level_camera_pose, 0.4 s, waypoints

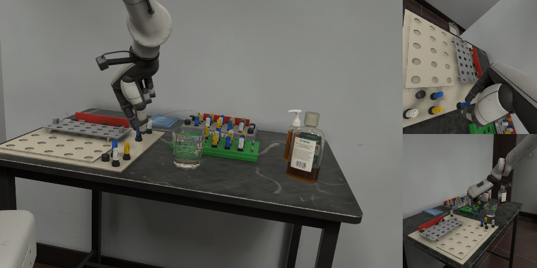R -141 250 918, 24 96 16, -59 1 81, 1, tips 21 49 176, 23 80 178, 9 62 100, -14 58 88, -31 57 80. Base. Camera 1078, 2 27 96, 100 -9 0
R465562480524596516441501581001t500500500i500500500m500500500r500500500l500500500 B500500500

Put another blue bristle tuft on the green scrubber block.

R494560497520598505440508580000t500503499i500497499
